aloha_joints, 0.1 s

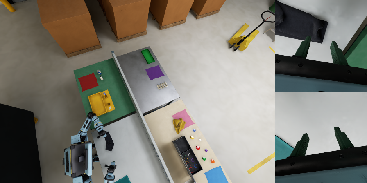R joints 145 46 -87 111 -71 100 -97, 470 -204 132, 0 1 -100, 27 96 1, 65. L joints 140 57 -87 129 -74 97 -91, 407 234 82, 0 0 -100, -28 96 0, 50. Torso joints 255. Base. Camera 789 85 1970, 13 35 -93, 97 -25 5
[2.452, 0.995, -1.510, 2.244, -1.297, 1.697, -1.591, 0.45, 2.535, 0.808, -1.521, 1.943, -1.245, 1.743, -1.697, 0.59, 0.255, 0.000, 0.000, 0.000]

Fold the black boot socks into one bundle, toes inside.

[2.408, 1.018, -1.517, 2.266, -1.338, 1.647, -1.589, 0.51, 2.536, 0.806, -1.522, 1.943, -1.245, 1.743, -1.695, 0.59, 0.255, 0.000, 0.000, 0.000]
